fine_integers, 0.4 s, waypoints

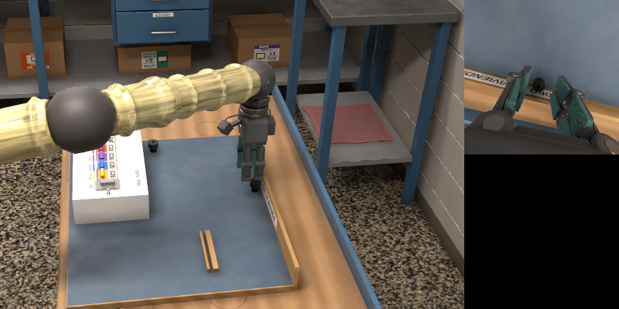R 975 -246 85, -1 -1 -100, 30 95 -1, 44. Camera 259 -1454 1050, 40 73 -55, 89 -46 4
97484,-24564,8535,-4820,-31001,108,4377

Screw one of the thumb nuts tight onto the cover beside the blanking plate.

97072,-24556,5474,-4700,-31033,110,4376
